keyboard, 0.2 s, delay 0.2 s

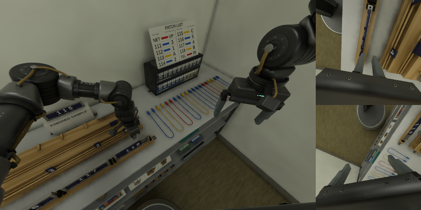R 244 301 235, 0 100 0, -97 0 24, 110. L -133 590 333, 0 100 0, -57 0 82, 22. Camera 707, 0 73 68, 100 0 0

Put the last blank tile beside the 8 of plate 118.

L> a36 w28
